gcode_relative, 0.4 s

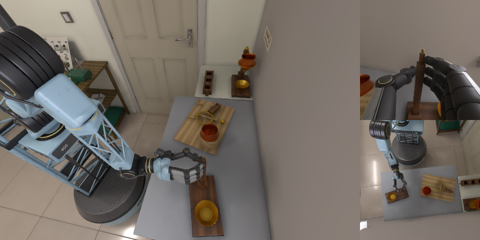R 793 69 237, 93 36 1, 36 -93 6, 16, tips 0 -19 176, 30 18 178, 0 21 178, -30 19 178. Base. Camera 881 -202 846, -30 57 -76, 92 37 -9

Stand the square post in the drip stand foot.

G91 G1 X0.0 Y-0.2 Z-9.1 A0.0 B0.0 C0.0 S1.4
